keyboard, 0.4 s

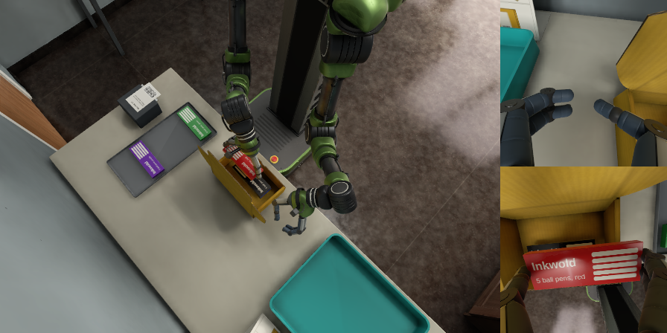R -8 1035 385, -12 99 -10, -66 -1 75, 126, tips 0 -84 140, 12 83 141, -12 84 141. L 116 1041 158, -53 69 -49, -68 -1 73, 26, tips 0 22 130, 12 -21 130, -12 -22 130. Base. Camera 1943, 2 94 33, 100 -2 0

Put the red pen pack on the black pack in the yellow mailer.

R> d16 f1 s19
